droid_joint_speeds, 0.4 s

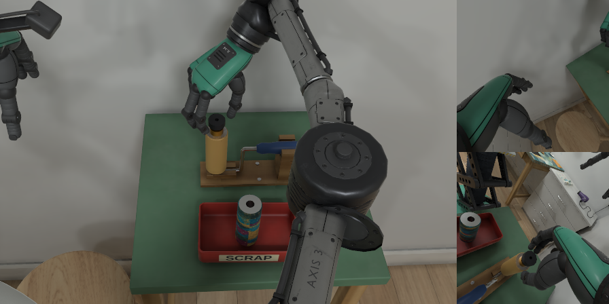R joints 108 33 -93 40 129 -106 -104, 595 -263 159, 1 1 -100, -45 89 0, 43, tips 15 18 124, 23 76 125, 7 76 125, -9 40 66, -21 39 60. L joints 118 25 -76 99 73 -97 71, 522 7 295, 0 0 -100, -100 0 0, 96, tips 15 12 123, 21 -106 124, 4 -106 125, -13 -107 122, -28 -104 102. Torso joints 185. Base. Camera 47 -195 708, 65 -11 -75, -13 -99 3

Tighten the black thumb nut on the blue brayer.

[0.00, 0.04, 0.01, 0.07, 0.00, 0.02, 0.03, 0.63, 0.000, 0.014, 0.000, 0.000, -0.014, 0.000, 0.000, -0.014, 0.000, 0.000, 0.000, 0.000, 0.000, 0.000, 0.000, 0.00, 0.00, 0.00, 0.00, 0.00, 0.00, 0.00, 0.00, 0.000, 0.000, 0.000, 0.000, 0.000, 0.000, 0.000, 0.000, 0.000, 0.000, 0.000, 0.000, 0.000, 0.000, 0.000, 0.000, 0.000, 0.000, 0.000]
